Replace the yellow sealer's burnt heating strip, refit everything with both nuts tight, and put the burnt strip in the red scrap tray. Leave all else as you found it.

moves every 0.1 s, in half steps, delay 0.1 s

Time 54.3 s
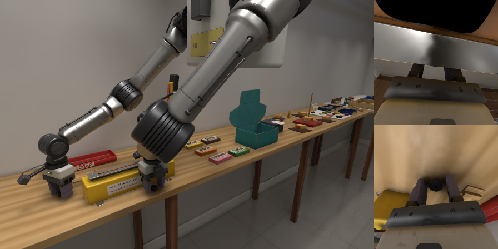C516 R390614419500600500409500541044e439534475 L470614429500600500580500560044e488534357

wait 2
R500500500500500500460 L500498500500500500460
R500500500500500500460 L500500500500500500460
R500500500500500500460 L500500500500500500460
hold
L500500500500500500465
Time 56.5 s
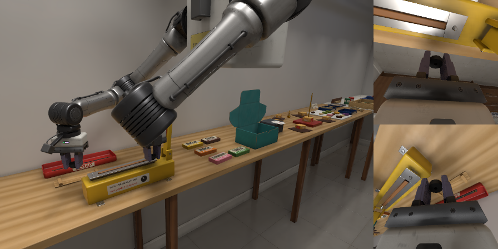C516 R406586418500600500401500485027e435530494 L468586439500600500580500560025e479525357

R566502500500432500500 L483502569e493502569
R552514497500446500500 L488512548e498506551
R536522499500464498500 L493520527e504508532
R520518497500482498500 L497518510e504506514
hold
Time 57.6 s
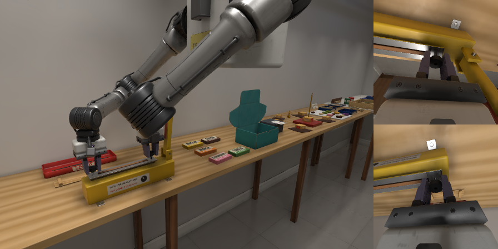C516 R420590418500600500420500440027e435530497 L464590452500600500580500560025e477527373

R500510502 L502508500
R500510500 L502508500
R500508500 L500508500
hold
L500502500
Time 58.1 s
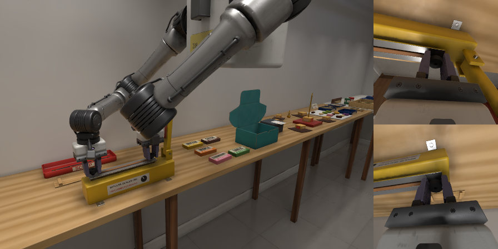C516 R420592418500600500420500440027e436531497 L465592452500600500580500560025e478528373

R500500500 L500500500
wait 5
R500500500500500500510 L500500500500500500510
L500500500500500500504
R496500515 L504500487
R489500538 L513500462
R484502532 L520500465
R479502497500500500492 L522500501
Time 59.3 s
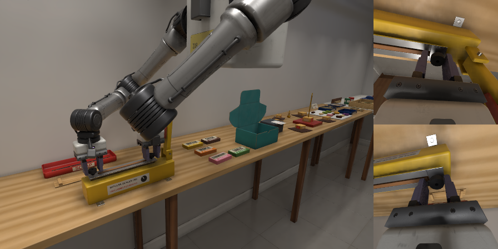C516 R418592422500600500420500440037e436530500 L466592449500600500580500560034e479528370

R495500460 L501502536
R528498432 L470500566
R544498448 L461500559
R532496484 L470496518
R504496530 L498496472502500500500
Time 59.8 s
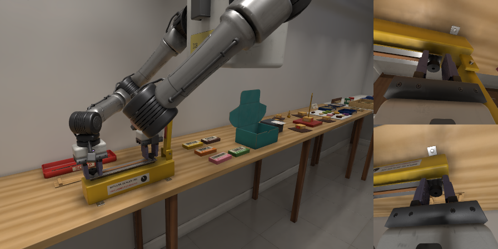C516 R422593415501600501420501440030e436532493 L462592456500600499580501560031e478528378

R470500566 L528500438e503500431
R459502562 L539500441
R468504520 L528502484
R496504472 L504502532
R530500436 L472500566
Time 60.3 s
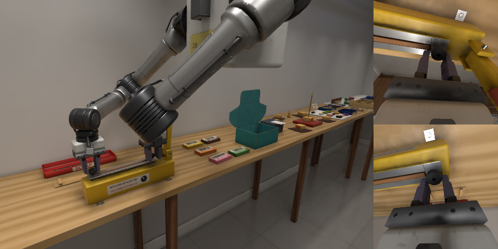C516 R416592422500600500420500440029e435529500 L468592448500600500580500560029e479528369

R541498440 L463498559
R533496478 L472496520
R504496530 L496496472
R470502568 L528500436
R459502562 L539502441e508504436
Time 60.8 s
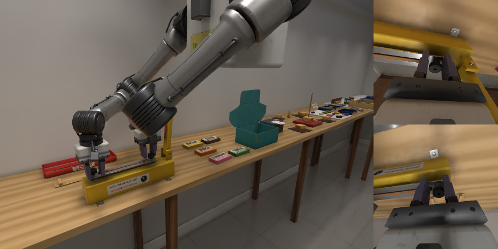C516 R423592416500600499420499439031e437532496 L462592454500600501580499560031e478528376

R470504520 L530502482
R496502470 L504502532
R530500434 L472500566
R541498440 L463498559
R532496482 L472496518
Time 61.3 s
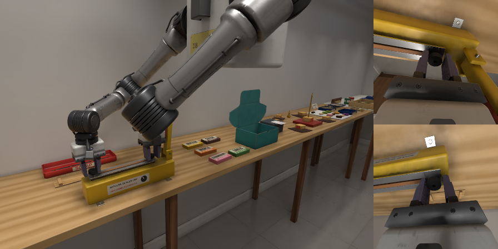C516 R420593418501600501420502439032e436531495 L464592453499600499579501561032e479528375

R504496532 L497496474
R470500566 L528500438e503502429
R459502562 L539500441
R470502520 L530502480
R498502472 L504502532
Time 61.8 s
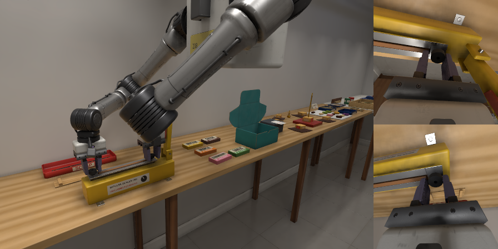C516 R417592422500600499420499440030e436530501 L467592448500600501580499560030e479528369

R530500436 L472500568
R541498440 L463498561
R532496480 L472496518
R504496528 L498496472
R468502565 L531500440
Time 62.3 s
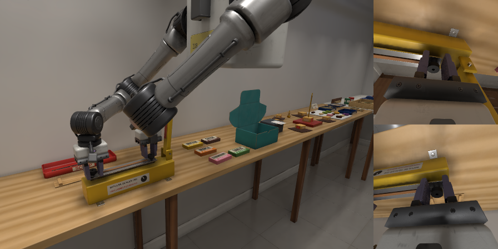C516 R423592414501600500420501440029e437532494 L462592456500600499580500560030e478528378

R457504560 L540500447e507502441
R473504522 L526502483
R503504475 L499500526
R533500439 L471500558
R539498445 L463498555
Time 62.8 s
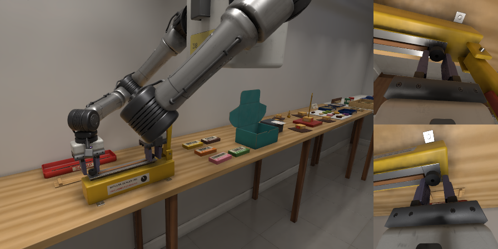C516 R417592421501600501420501440031e436530498 L467592450499600500579501561030e479528371

R526498481 L476498519
R499498526 L501498476
R470500562 L529500442
R461500557 L538500447
R475502521 L526502481
